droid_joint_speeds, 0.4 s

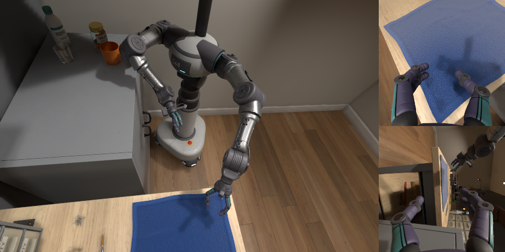R joints 103 -5 52 102 -23 47 -42, 333 176 855, 49 85 -17, 9 15 98, 52, tips 0 -33 96, 8 31 97, -8 31 97. L joints 118 46 20 52 -41 -24 76, 497 463 860, 67 20 -72, 12 -98 -16, 38, tips 0 25 96, 8 -24 97, -8 -24 97. Torso joints 207. Camera 676 415 1480, -50 -28 -82, -61 79 10

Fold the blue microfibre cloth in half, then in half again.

[0.00, 0.00, 0.00, 0.00, 0.00, 0.00, 0.00, 0.37, 0.000, 0.000, 0.000, 0.000, 0.000, 0.000, 0.000, 0.000, 0.000, 0.02, 0.03, -0.06, 0.10, -0.02, 0.09, 0.03, 0.54, 0.000, 0.000, 0.000, 0.000, 0.000, 0.000, 0.000, 0.000, 0.000, 0.000]
